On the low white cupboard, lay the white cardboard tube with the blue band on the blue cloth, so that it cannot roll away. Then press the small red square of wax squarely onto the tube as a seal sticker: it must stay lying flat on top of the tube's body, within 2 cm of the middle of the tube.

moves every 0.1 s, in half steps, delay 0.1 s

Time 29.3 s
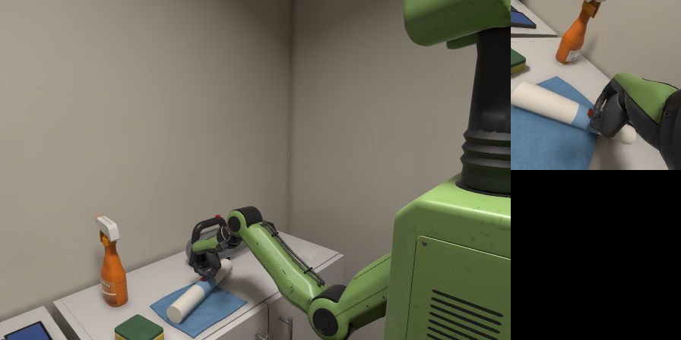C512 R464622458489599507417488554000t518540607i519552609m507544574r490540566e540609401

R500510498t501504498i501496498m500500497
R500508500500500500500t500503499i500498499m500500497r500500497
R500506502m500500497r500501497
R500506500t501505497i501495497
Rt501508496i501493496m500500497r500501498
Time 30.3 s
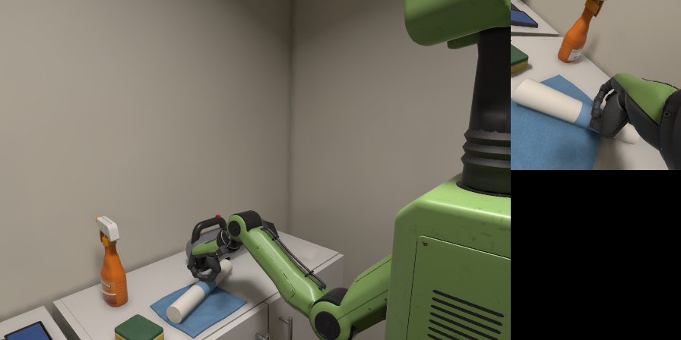C512 R464624457489599507417487553000t517540606i521550607m507544565r490542558e540610400

R500510502
R500510502m500501499
R500512500
Rm500500499
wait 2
R500506502
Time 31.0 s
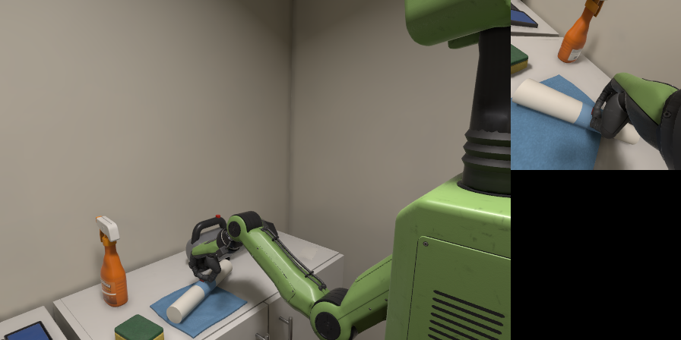C512 R464624457488599507417486553000t517540606i519550607m507545563r490543556e541610400

R500502502
R500498502
R500494500
R500486500
R500480500
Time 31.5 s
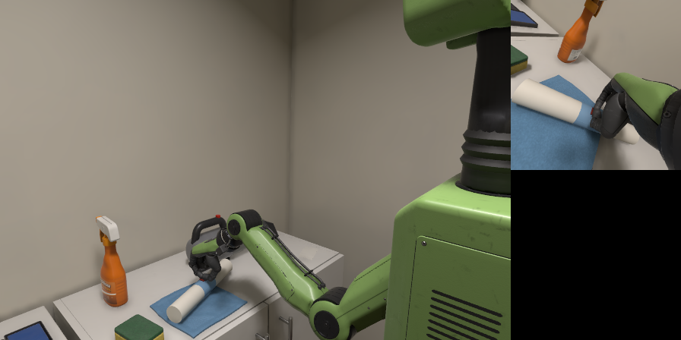C512 R464623457489599507416487553000t517540606i519550607m507545563r490543556e540609400

R500484500
hold
hold
R500484500i501494496
R502466502t501500499i500502499m500500502r500499502
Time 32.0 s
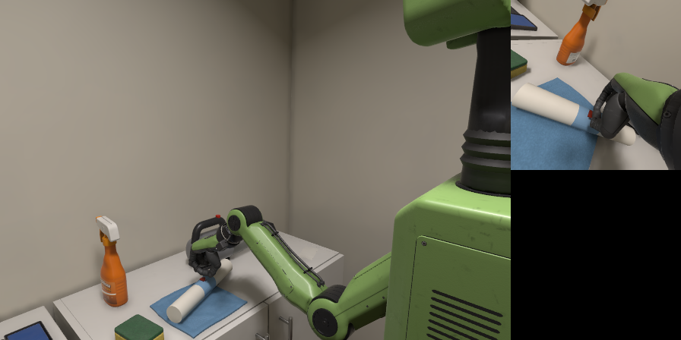C512 R464620457489599507416487553000t517540606i519550607m507545563r490543556e540609400

R508448503t499488503i498517502m500499507r500497506
R515440506502502498500t498476503i497526502m500500507r500499507
R519434510t498477502i497524501m499499508r500499506
R522436511502502498500i498514500m499500506r500499505
R521448509502502498500
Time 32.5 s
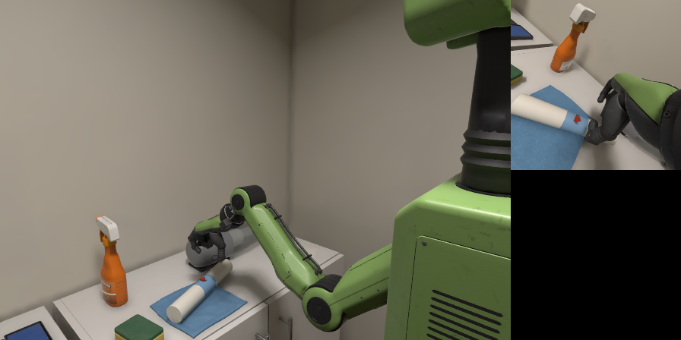C512 R467606459490599508417487554027t515518609i516576609m506544572r490541564e537605404

R517460506502502498500
R508478503
R502490502
hold
hold
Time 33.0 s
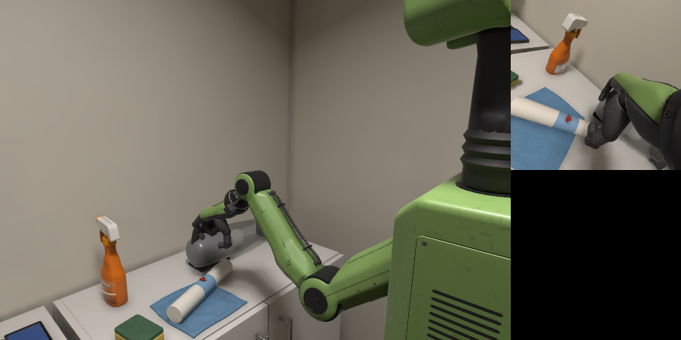C512 R470599460491599509417487555032t515515608i516579609m506544574r490540566e536602408

R496520497t501503498i501496498
R489538495498498502500t502511498i502488499
R485552492
R483554492t501511499i501488500
R483556492498498502500i500495500
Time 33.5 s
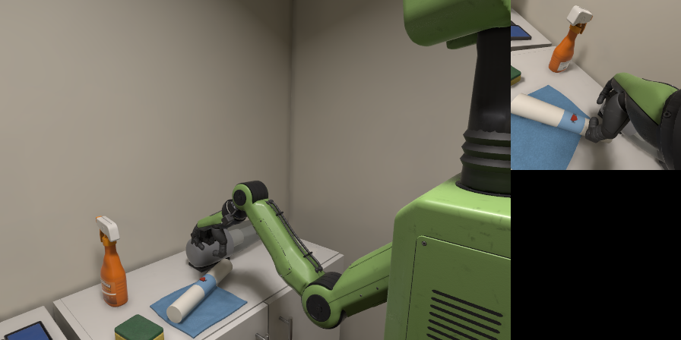C512 R468607459490599508417487554017t517525607i517568608m506544574r490540566e537604405

R483554494i500494500
R487548494t500504500
R489542495t500496500i501496499
R494534497t500499500i500499499
R496524499500500500500i500498499
